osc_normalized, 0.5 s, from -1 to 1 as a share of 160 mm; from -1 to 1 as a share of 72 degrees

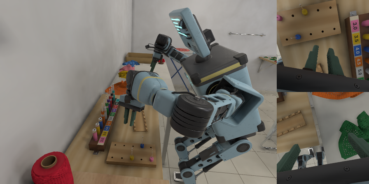R 396 -249 227, 26 0 -97, 0 -100 0, 110. L 497 284 124, 11 25 -96, 91 -40 0, 21. Base. Camera 429 841 567, 5 -89 -45, -100 -8 4

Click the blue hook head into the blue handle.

[0.000, 0.000, 0.000, 0.000, 0.000, 0.000, -1.00, -0.388, 0.274, -0.055, 0.001, 0.004, 0.315, 0.61, 0.000, 0.000, 0.000]
